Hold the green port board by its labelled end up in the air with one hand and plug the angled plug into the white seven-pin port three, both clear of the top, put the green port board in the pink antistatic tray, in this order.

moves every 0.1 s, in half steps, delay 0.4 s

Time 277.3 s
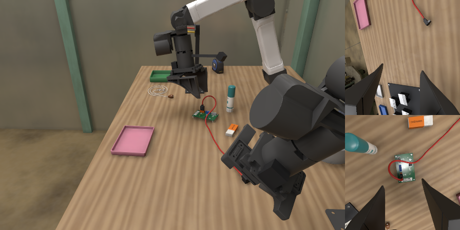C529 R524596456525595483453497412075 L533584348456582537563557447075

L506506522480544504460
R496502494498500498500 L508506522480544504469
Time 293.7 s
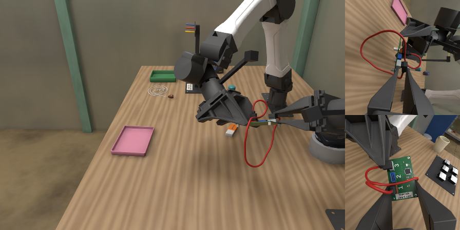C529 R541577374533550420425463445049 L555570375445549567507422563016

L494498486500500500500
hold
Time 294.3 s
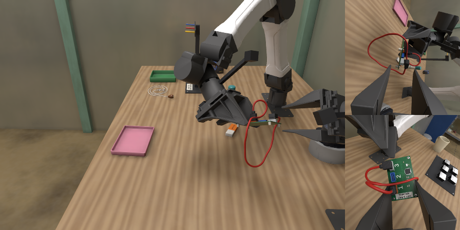C529 R541577374533550420425463445049 L556569369445550567507423563045

L478518526
L482516524496502502500
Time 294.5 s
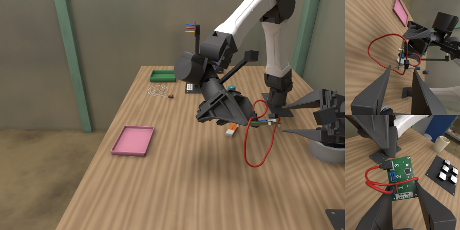C529 R541577374534550420425463445049 L556569369445550567507423564045

L490514520498502502500
L494510512
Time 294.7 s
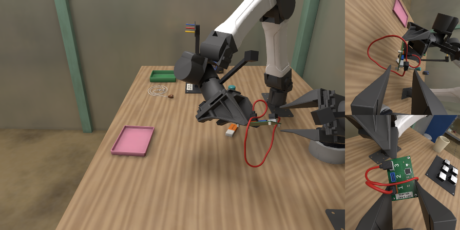C529 R541577374533550420425463445049 L553569371445550567507423563045

hold
hold
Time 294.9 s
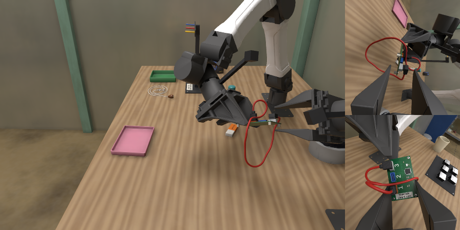C529 R541577374534550420425463445049 L552570373445550567507423563045

hold
L500506504498502500472
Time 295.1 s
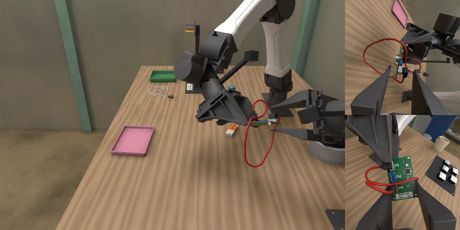C529 R541577374534550420425463445049 L551570374445549567508423563045

hold
hold
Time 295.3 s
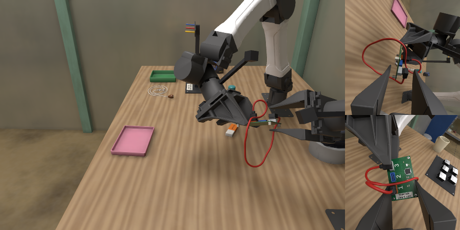C529 R541577374533550420425463445049 L551571374445549567508423563045

hold
hold
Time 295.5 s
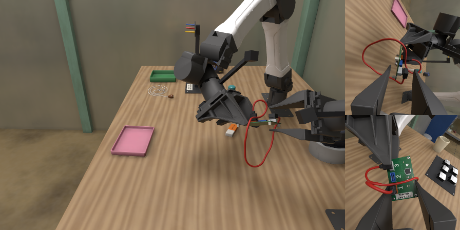C529 R541577374534550420425463445049 L551571374445550567508423564032

hold
hold
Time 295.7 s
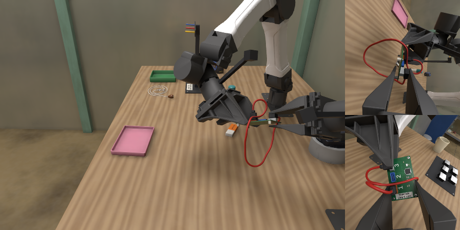C529 R541576374534549420425463445049 L551571374445550567509424565024

hold
hold
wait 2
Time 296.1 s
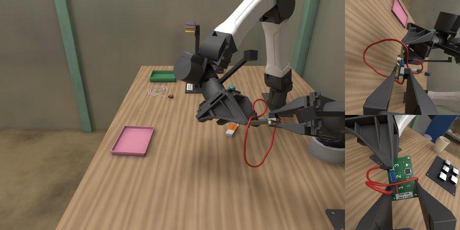C529 R541576374534549420425463445049 L551571374445550567509424565024

hold
hold
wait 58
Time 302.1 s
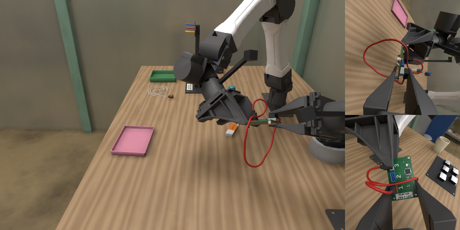C529 R541576374534549420425463445049 L551571374445550567509424565024

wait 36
L500502504502498498516
hold
hold
hold
L500496500
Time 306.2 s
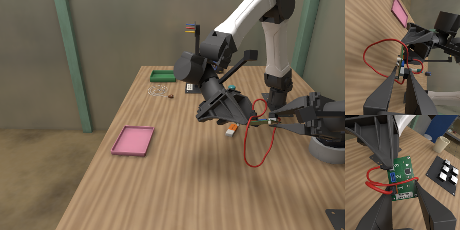C529 R541576374534549420425463445049 L551571374445550567509424565035

L504486492504500500500
R498488498496500500500 L510476482
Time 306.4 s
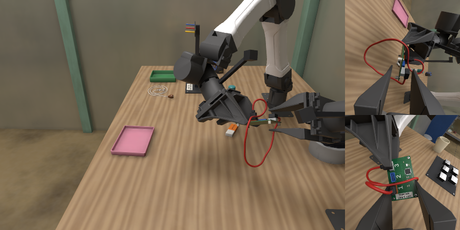C529 R541576374534549420425463445049 L551571374445551566509425565040

R474496500500508502500 L520470470504498498500
R446504503504516502500 L526468462502496496535
R408510511510528502500 L525474454498488490500
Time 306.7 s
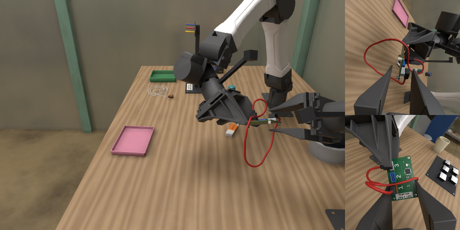C529 R541576374534549420425463445049 L551571374445551566509424565040

R378516520514536500500 L521480448496482486500
R364520526518540498500 L511486458496480488500
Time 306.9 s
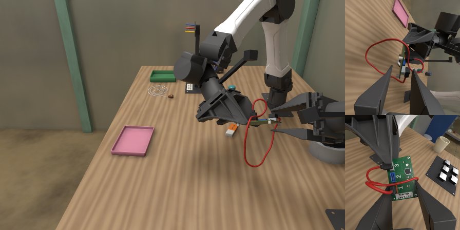C529 R540576374533549420424463446049 L553570372446551567509424565040

R362524530520540496500 L506490472498482490500
R364528534522538494500
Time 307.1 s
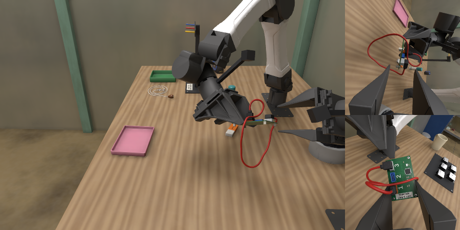C529 R534577375528552419421464450049 L555568368446552566506424565072

R368532538522536492500
R375538542522536492500 L498494496
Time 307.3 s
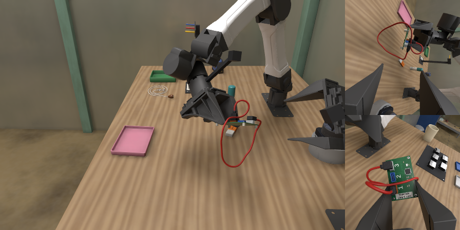C529 R523578377519555419416467458049 L557567364444556562499425566075

R379544546524536490500 L498492498
R387552551526536488500
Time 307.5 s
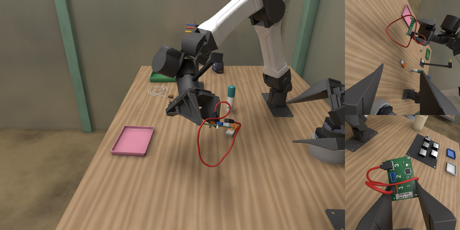C529 R512580379510560421411470466049 L557567363443558559494426567075

R395556559526534486500
R409560567524532484500
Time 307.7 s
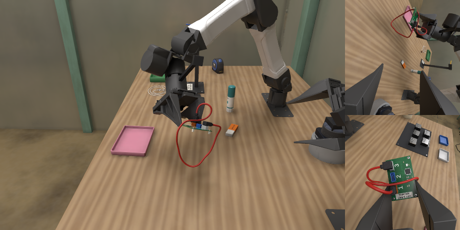C529 R501583383504565424407474473049 L557567363443558559494426567075

R421560571522528482500
R435556573520526482500
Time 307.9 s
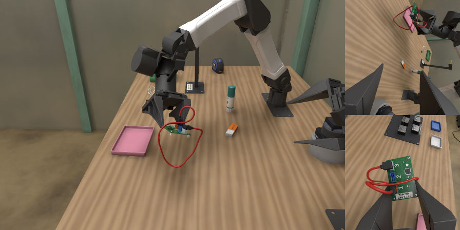C529 R490588388497572430403480483049 L557567363443558559494426567075

R447554573520522482500
R459550577518520482500
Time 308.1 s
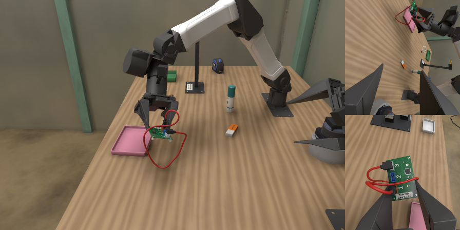C529 R482593393495577436401486491049 L557567363443558559494426567075

R467548578516520480500
R475546582514518480500
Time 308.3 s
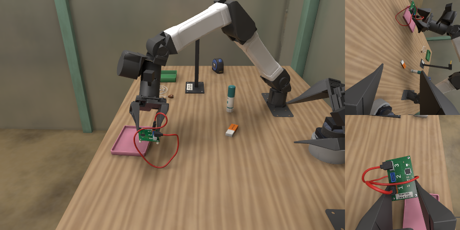C529 R477597399495580441400491497049 L557567363443558559494426567075

R481542580514516482500
R487536568512512486500
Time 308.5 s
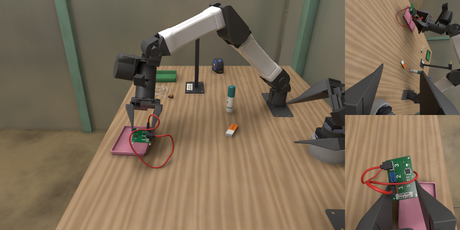C529 R474601405496584445400497502049 L557567363443558559494426567075

R491526550508508490500
R494516530504504494500
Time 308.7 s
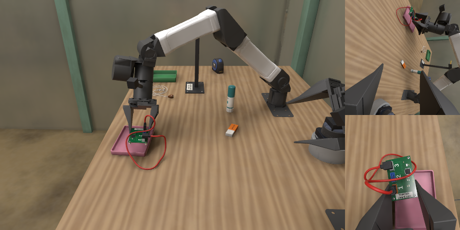C529 R473604410498585448400501506049 L557567363443558559494426567075

hold
R496508508
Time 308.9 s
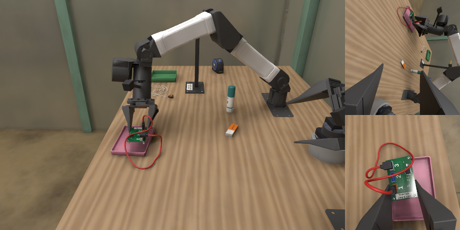C529 R472607417501588452401507511049 L557567363443558559494426567075

hold
hold
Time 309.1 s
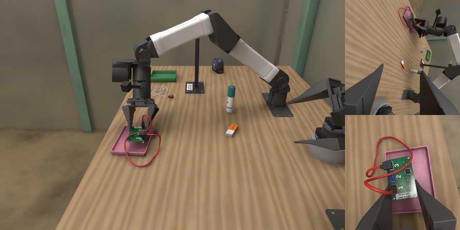C529 R472608419502588452401508511049 L557567363443558559494426567075

R492510506502502500500
R486514506502504500500
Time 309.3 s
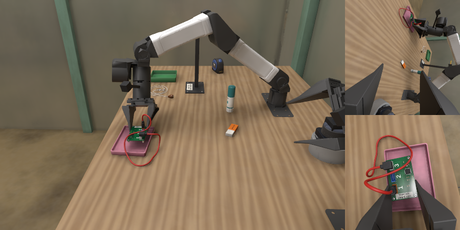C529 R472608419502588452401508512049 L557567363443558559494426567075

R484520504
R484524504502504502500
R484526504502504502500
R484528504
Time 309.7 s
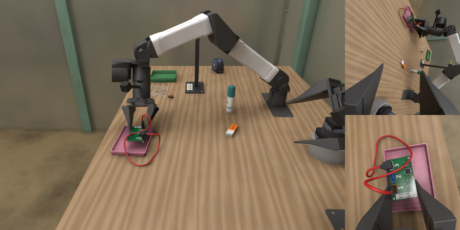C529 R471609419502588453401508512049 L557567363443558559494426567075

R488530504502504498500
R490524504502504498512
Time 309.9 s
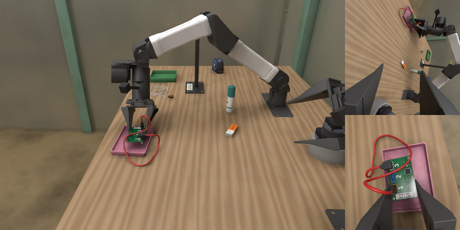C529 R471610419501588453401508513049 L557567363443558559494426567075

hold
R490508504502502502500
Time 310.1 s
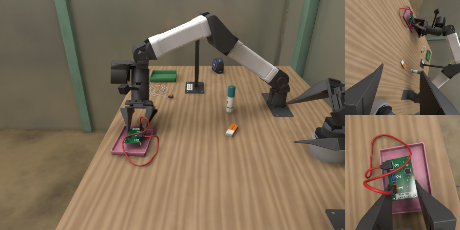C529 R470610419500588453401507513049 L557567363443558559494426567075

hold
R492510504
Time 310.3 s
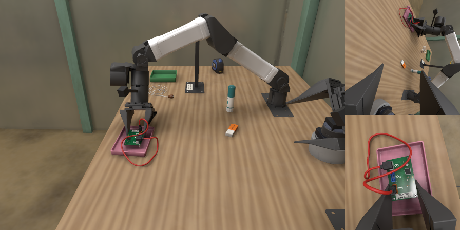C529 R469613419501588453401508514049 L557567363443558559494426567075

hold
hold
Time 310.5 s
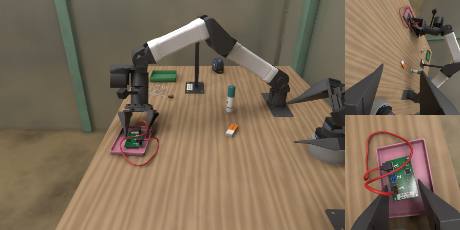C529 R469613419501588453401509514061 L557567363443558559494426567075

hold
R496484512502500502500
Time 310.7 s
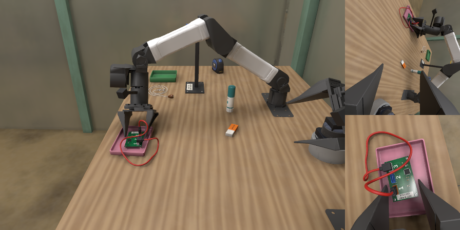C529 R469613419500588453401508514061 L557567363443558559494426567075

R498456522502498504500
R502428532500498504500
R504404540498500504500
R507388548496500506500
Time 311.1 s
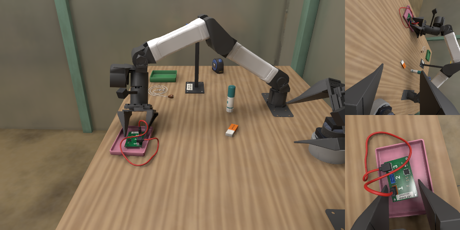C529 R469612419500588453401508514061 L557567363443558559494426567075

R507386552
R507402546496500510500
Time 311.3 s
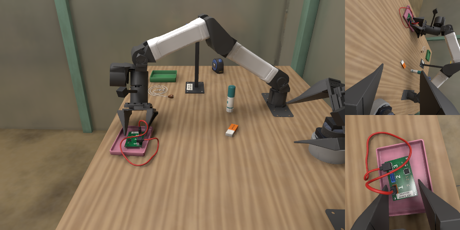C529 R470610421502589454401509513061 L557567363443558559494426567075

R504426536496500510500
R504454520
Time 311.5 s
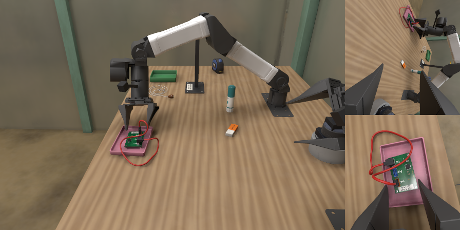C529 R471603425503589454401510513061 L557567363443558559494426567075

hold
R500482504
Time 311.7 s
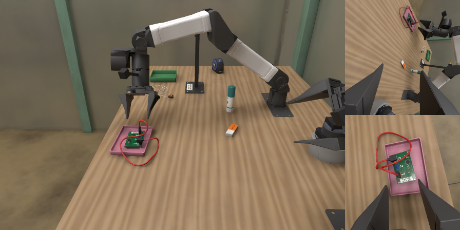C529 R471597429502588453401509513061 L557567363443558559494426567075

hold
hold
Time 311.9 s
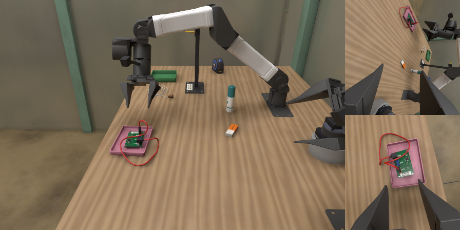C529 R472592431499588453401506513061 L557567363443558559494426567075

hold
hold
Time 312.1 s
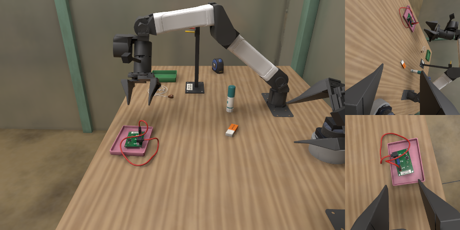C529 R472592432500588453401507513061 L557567363443558559494426567075

hold
hold
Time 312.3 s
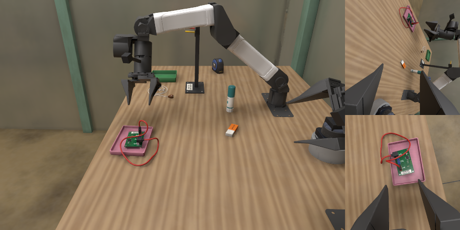C529 R472592432500588453401507513061 L557567363443558559494426567075

hold
hold
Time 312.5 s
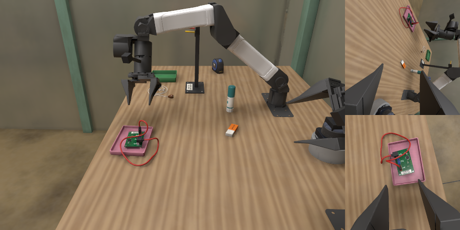C529 R472592432500588453401507513061 L557567363443558559494426567075

hold
hold
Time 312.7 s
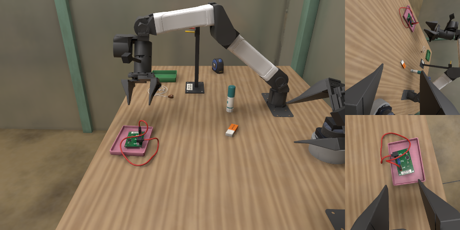C529 R472592432500588453401507513061 L557567363443558559494426567075

hold
hold
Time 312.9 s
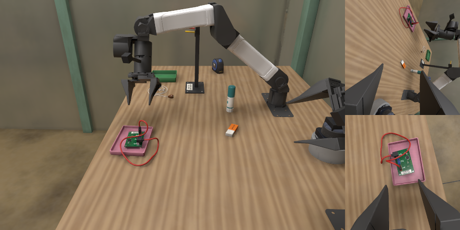C529 R472592432500588453401507513061 L557567363443558559494426567075

done
